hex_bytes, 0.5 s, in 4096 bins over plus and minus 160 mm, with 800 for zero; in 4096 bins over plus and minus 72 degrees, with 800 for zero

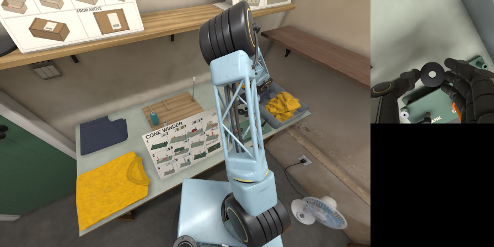R 392 714 635, 1 99 14, 99 1 -17, 49, tips 0 -37 176, 30 33 178, 0 35 179, -30 31 178. Base. Camera 1597, 0 81 59, 100 0 0

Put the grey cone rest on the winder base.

721C1871279585AA3CC7D80080080080080080080080080080080F80B800800800
